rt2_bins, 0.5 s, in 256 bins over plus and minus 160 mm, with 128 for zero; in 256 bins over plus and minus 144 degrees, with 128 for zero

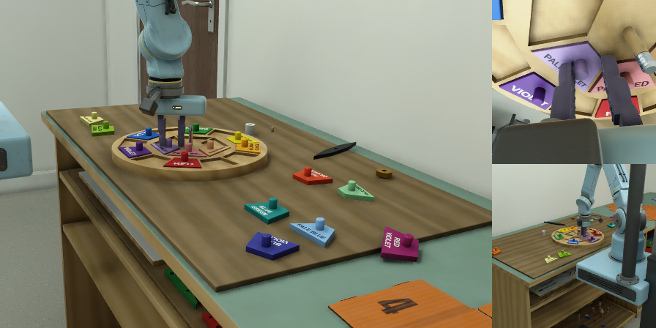R 428 -140 807, 0 0 -100, 87 -49 0, 25. Base. Camera -7 -1178 1126, 49 82 -31, 86 -50 4

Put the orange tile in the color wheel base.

0 129 135 153 128 128 128 168 128 128 128
